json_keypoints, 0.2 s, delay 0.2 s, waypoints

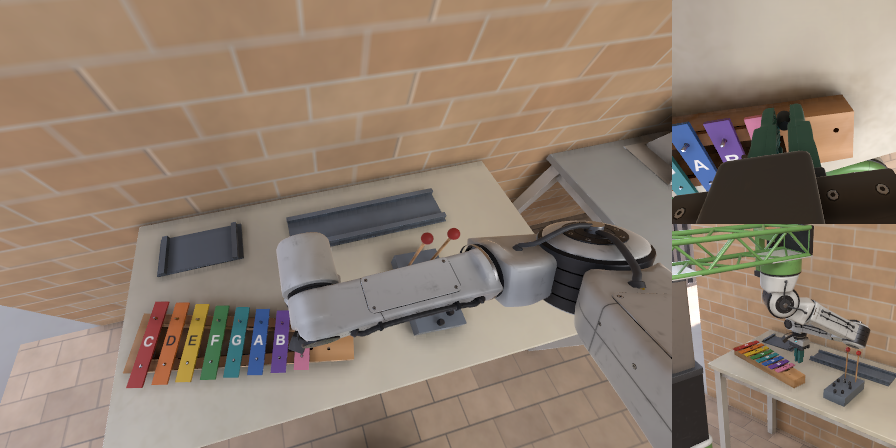R 634 244 869, -1 0 -100, 6 -100 0, 12. Base. Camera 509 198 1422, 51 3 -86, 5 -100 0
{"arm": {"points": [635.0, 244.6, 989.0, 633.4, 260.4, 869.0, 635.3, 228.0, 869.1]}, "base": [0.0, 0.0, 0.000]}

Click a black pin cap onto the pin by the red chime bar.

{"arm": {"points": [629.1, 296.9, 988.7, 628.2, 307.0, 868.7, 629.4, 287.0, 868.7]}, "base": [-0.1, -0.7, 0.000]}
